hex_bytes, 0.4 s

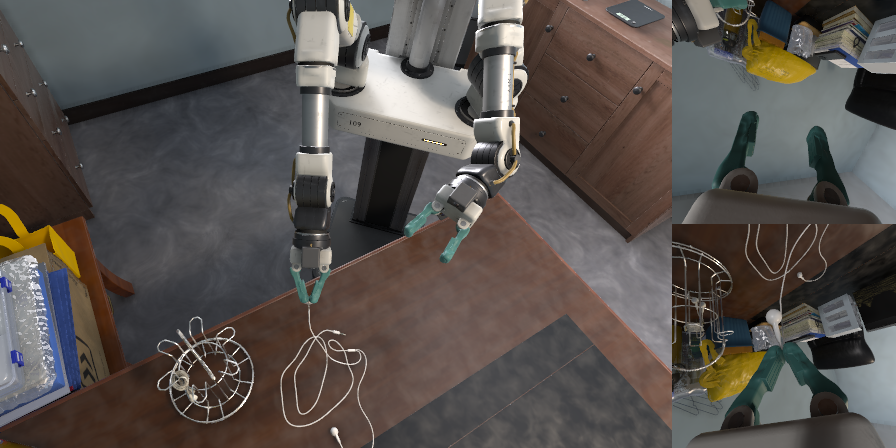R -5 705 324, -1 65 -76, 100 0 -1, 0. L 184 549 352, -63 24 -74, 77 5 -64, 54. Camera 948, 5 82 57, 100 -6 0

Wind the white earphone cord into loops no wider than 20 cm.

9417C843175E6CE7A2FFF79268B84DB9175186E3F3
